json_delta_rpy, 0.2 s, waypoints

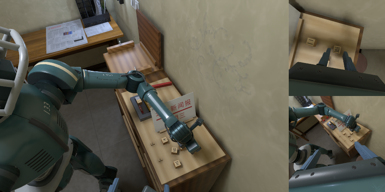R 429 -96 1230, -10 76 -64, 99 5 -10, 110. L 591 203 904, 36 24 -90, 54 -84 0, 40. Base. Camera 497 -215 1697, -18 65 -74, 98 17 -8

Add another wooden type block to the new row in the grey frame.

{"right": {"position": {"x": 0.2, "y": 0.0, "z": -0.1}}, "left": {"position": {"x": 4.2, "y": 3.0, "z": -13.0}, "rotation": {"roll": -0.4, "pitch": 0.3, "yaw": 1.0}}, "base": {"forward": 0.1, "left": -0.2, "turn_left": 0.0}}
